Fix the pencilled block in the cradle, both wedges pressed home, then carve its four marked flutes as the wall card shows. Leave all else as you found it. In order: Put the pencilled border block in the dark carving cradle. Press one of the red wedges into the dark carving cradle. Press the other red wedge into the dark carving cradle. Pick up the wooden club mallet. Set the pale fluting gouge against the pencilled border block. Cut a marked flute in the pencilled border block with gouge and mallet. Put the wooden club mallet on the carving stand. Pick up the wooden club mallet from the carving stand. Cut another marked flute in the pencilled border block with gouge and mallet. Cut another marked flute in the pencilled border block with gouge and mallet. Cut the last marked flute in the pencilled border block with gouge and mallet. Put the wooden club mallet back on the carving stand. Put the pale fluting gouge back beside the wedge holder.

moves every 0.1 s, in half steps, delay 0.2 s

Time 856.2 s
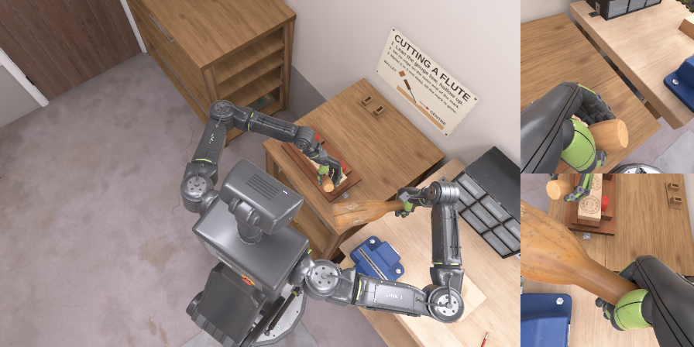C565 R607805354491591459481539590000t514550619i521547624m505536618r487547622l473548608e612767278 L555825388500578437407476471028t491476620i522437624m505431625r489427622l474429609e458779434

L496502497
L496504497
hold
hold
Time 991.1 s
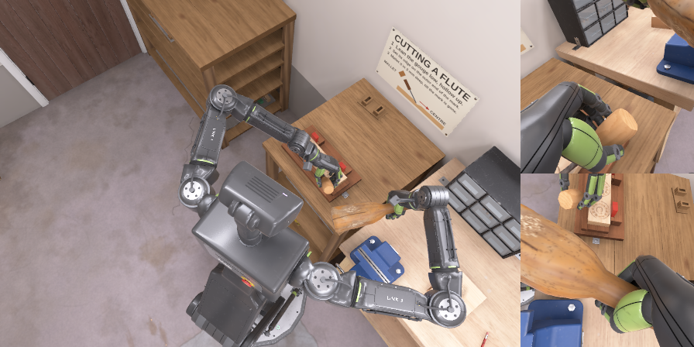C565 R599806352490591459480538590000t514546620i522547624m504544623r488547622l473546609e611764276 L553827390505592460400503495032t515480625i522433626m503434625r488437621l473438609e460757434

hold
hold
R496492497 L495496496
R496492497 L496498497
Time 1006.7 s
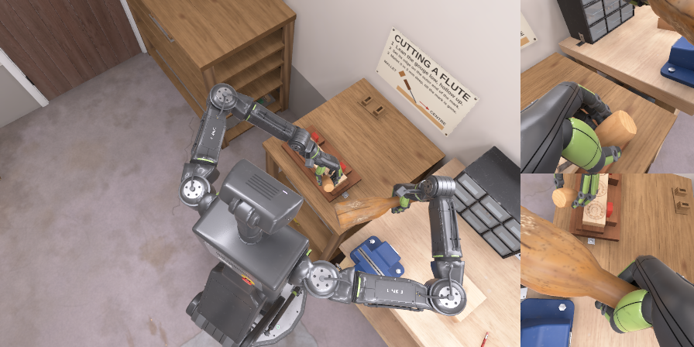C565 R604805357490589456477541588000t514546620i521544623m504544623r488547622l473547608e612762282 L554827390505590457400501491032t511480624i520433626m505433625r488435621l473438609e460756434

R488530536505530493500
R480564577510558481500 L496498497
R480578606512560480500
R484558597511542487500
R496482480499496507500t513535477i495467475e499494480 L498496496
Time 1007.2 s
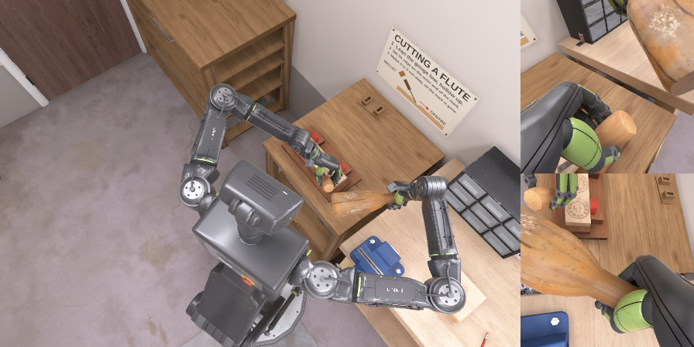C565 R602812364489592462499539592000t514546620i521544623m504544623r488547622l473547608e612764285 L554827390505590457400501491032t511480624i520433626m505433625r488435621l473438609e460756434

R506404360490458524500i496471478e491478398
R507406357492460523500t513535478i496469477e488478406 Lt512460486i500520492r500505499
R496454429497478515500i495467475e493494463
hold
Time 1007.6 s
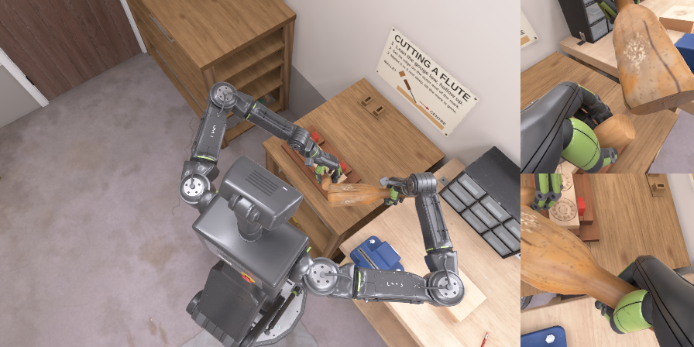C565 R602811362489591460498540592000t514546620i521545623m504544623r488547622l473547608e612763282 L554827391505590456400501491032t506481624i520435626m505433625r488433621l473438609e460756434

R496492509
R497494506 L498500508
hold
Lt509460486i499523492r500505499
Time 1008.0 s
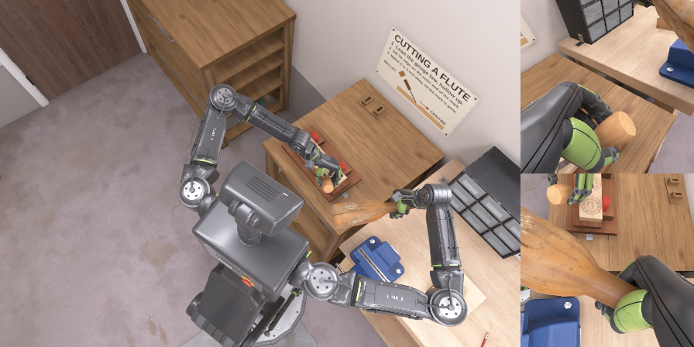C565 R602805353489590458487541590000t514546620i521544623m504544623r488547622l473547608e611762277 L554827390505590457400501491032t509480624i521433626m505433625r488434621l473438609e460756434

hold
R496492497 L495496496
R496492497 L495496496
R496492497
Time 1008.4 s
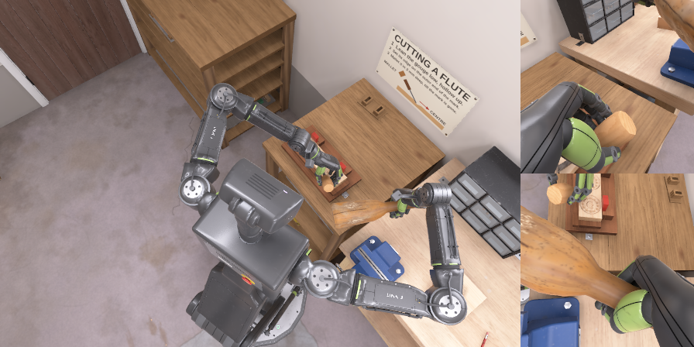C565 R602806353489590458487541590000t514546620i521544623m504544623r488547622l473547608e611762276 L554827390505590457400501491032t511480624i521433626m505433625r488435621l473438609e460756434

hold
R495494498
hold
hold
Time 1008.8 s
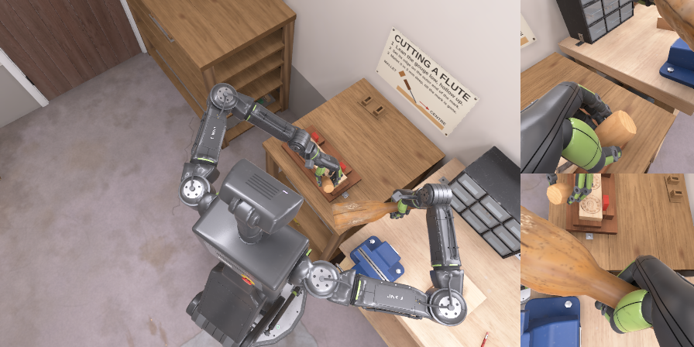C565 R602805352489590457487541590000t514546620i521544623m504544623r488547622l473547608e611762276 L554827390505590457400501491032t511480624i521433626m505433625r488435621l473438609e460756434

L501494497
L506488499
L507492501
L503502501
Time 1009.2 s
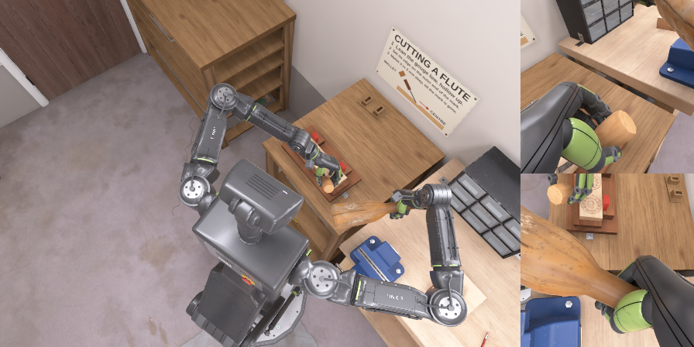C565 R602805352489590457487541590000t514546620i521544623m504544623r488547622l473547608e611762276 L554826390505590457400501491032t511480624i521433626m505433625r488435621l473438609e461756434

L499506498
hold
hold
hold
